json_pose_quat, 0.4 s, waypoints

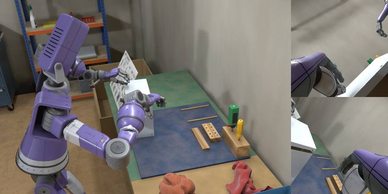R 486 -24 1133, 28 19 -94, 69 65 33, 65, tips 15 6 125, 21 84 126, 4 87 125, -13 89 122. L 395 332 1133, 77 -13 -63, -58 29 -77, 5, tips 15 -38 125, 21 -59 125, 4 -55 125, -13 -53 122. Base. Camera 210 -1397 1999, 14 86 -49, 98 -20 -6
{"right": {"position": [0.486, -0.024, 1.133], "rotation": [0.089, 0.394, 0.903, 0.146], "gripper": 0.065, "thumb": [0.015, 0.006, 0.125], "index": [0.021, 0.084, 0.126], "middle": [0.004, 0.087, 0.125], "ring": [-0.013, 0.089, 0.122]}, "left": {"position": [0.395, 0.332, 1.133], "rotation": [0.307, -0.514, 0.742, -0.303], "gripper": 0.005, "thumb": [0.015, -0.038, 0.125], "index": [0.021, -0.059, 0.125], "middle": [0.004, -0.055, 0.125], "ring": [-0.013, -0.053, 0.122]}, "base": [0.000, 0.000, 0.000]}

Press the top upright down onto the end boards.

{"right": {"position": [0.473, 0.055, 1.134], "rotation": [0.040, 0.317, 0.947, 0.033], "gripper": 0.053, "thumb": [0.015, 0.011, 0.125], "index": [0.021, 0.077, 0.126], "middle": [0.004, 0.079, 0.125], "ring": [-0.013, 0.081, 0.122]}, "left": {"position": [0.415, 0.350, 1.133], "rotation": [0.215, -0.504, 0.813, -0.198], "gripper": 0.000, "thumb": [0.015, -0.043, 0.125], "index": [0.021, -0.052, 0.125], "middle": [0.004, -0.050, 0.125], "ring": [-0.012, -0.050, 0.121]}}
